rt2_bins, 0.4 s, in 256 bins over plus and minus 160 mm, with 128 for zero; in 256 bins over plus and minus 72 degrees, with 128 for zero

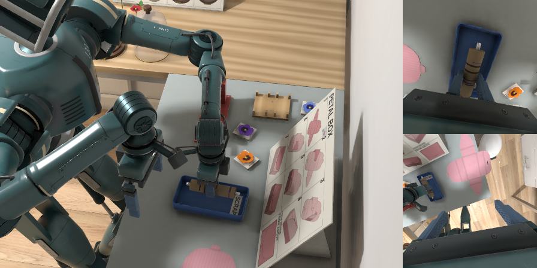R 408 -274 367, 0 0 -100, 0 -100 0, 110. L 458 -9 66, 1 1 -100, -6 100 1, 29. Base. Camera 765 -936 1305, -23 65 -73, 95 31 -3

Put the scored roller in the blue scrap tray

0 128 128 128 128 128 128 0 125 128 122 128 128 128 204 128 128 128
